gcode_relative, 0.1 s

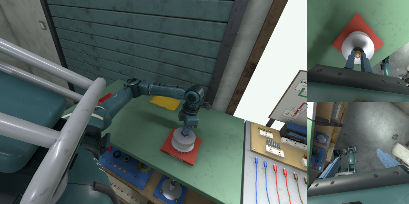R 384 -317 322, 0 0 -100, 0 -100 0, 110. L 464 298 118, 0 0 -100, -14 -99 0, 18. Base. Camera 202 -155 633, 17 80 -58, 98 -18 4

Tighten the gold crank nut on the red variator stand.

T2 G91 G1 X-0.1 Y0.0 Z0.0 A-0.2 B-0.3 C-12.0 S0.1
